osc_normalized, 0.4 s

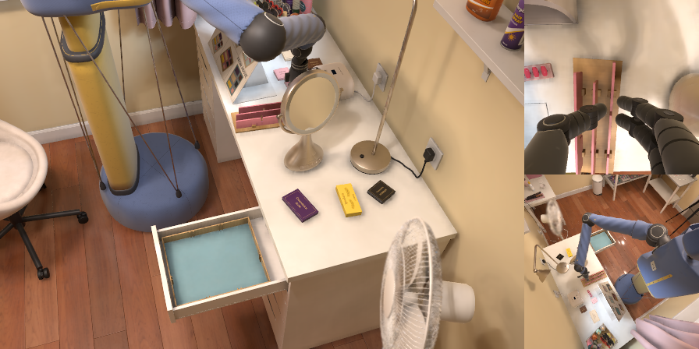R 637 -298 234, -1 0 -100, 7 -100 0, 13, tips 0 -19 177, 15 17 178, -15 17 178. Base. Camera 291 -1694 1558, 10 62 -77, 99 -14 2

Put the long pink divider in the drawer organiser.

[-0.006, -0.016, -0.228, 0.000, 0.000, 0.000, 0.82, 0.000, 0.000, 0.000, 0.000, 0.000, 0.000, 0.000, 0.000, 0.000, 0.000, 0.000, 0.000]
